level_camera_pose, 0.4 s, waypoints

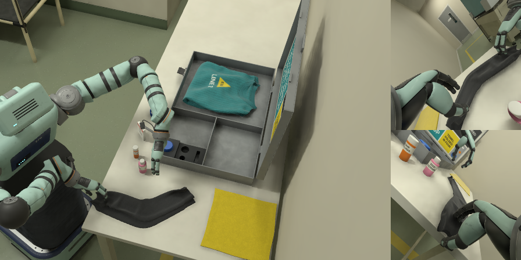R -296 1402 763, 21 98 -5, 94 -22 -25, 50, tips 13 8 104, 18 70 106, 3 71 105. L -74 1311 836, -1 98 -22, 4 22 98, 35, tips 12 -15 104, 18 -63 106, 3 -63 105. Base. Camera 1426, 5 79 62, 100 -6 0
R426851441521598495594478475050t500500500i500500500m500500500 L482828459499598478504522598035t500500500i500500500m500500500 B500500500

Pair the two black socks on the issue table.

R426854441520598495595479475063t500492500i500508500m501507500 L481828459499598478504522598035
